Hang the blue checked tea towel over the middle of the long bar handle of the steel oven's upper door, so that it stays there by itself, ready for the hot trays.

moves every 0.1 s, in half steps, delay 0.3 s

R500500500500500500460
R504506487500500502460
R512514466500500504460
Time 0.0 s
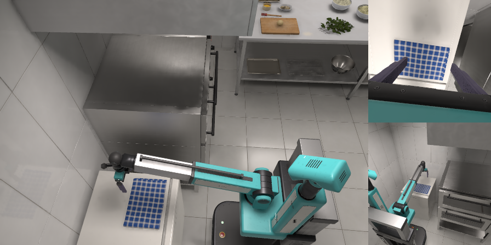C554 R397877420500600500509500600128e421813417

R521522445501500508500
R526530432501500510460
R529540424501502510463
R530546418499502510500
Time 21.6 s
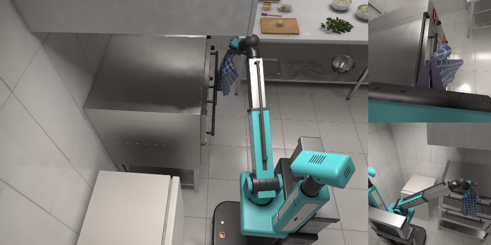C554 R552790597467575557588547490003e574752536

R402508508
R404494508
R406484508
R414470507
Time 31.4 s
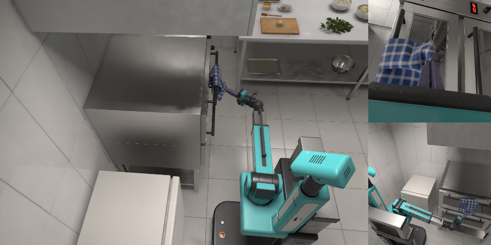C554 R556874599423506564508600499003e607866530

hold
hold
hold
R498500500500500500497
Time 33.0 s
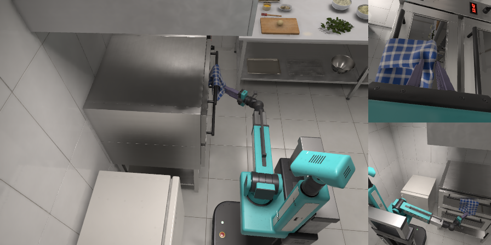C554 R558875598423506564508600499032e609866529

R563510458500500500540
R565506452500500500540
R565502452500498500540
R559498454500498500540
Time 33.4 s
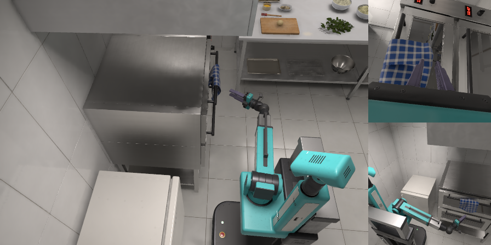C554 R570877591424506564507600499032e618868522

R551496457500500500540
R542496463500500500540
R534496470500500500540
R522496481498500500528
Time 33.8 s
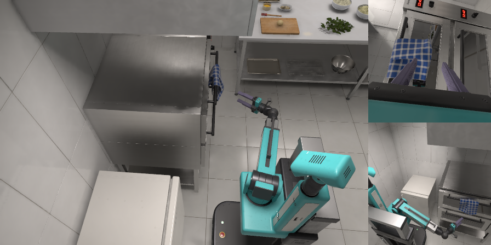C554 R582877581423506564507600499078e628868513

hold
hold
hold
hold
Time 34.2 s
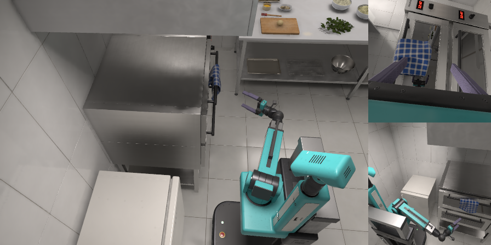C554 R587876576423506564507600499128e632867509

hold
hold
hold
hold
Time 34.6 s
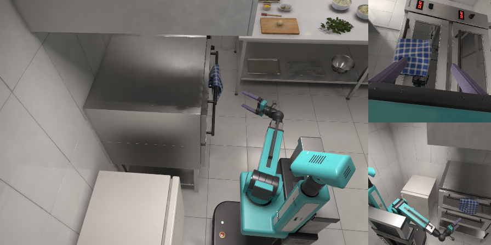C554 R587876576423506564507600499128e632867509

hold
hold
hold
hold
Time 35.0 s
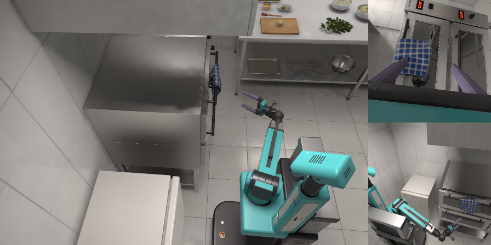C554 R587876576423506564507600499128e632867509

hold
hold
hold
hold
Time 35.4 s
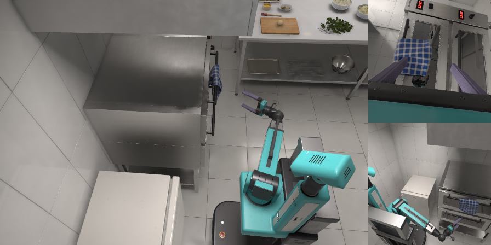C554 R587876576423506564507600499128e632867509

hold
hold
hold
hold
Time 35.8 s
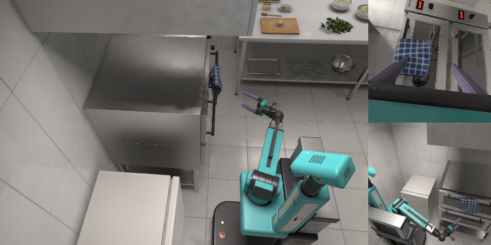C554 R587876576423506564507600499128e632867509

hold
hold
hold
hold
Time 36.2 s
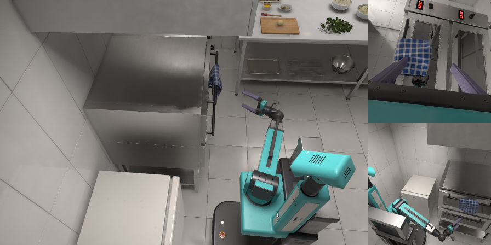C554 R587876576423506564507600499128e632867509

done
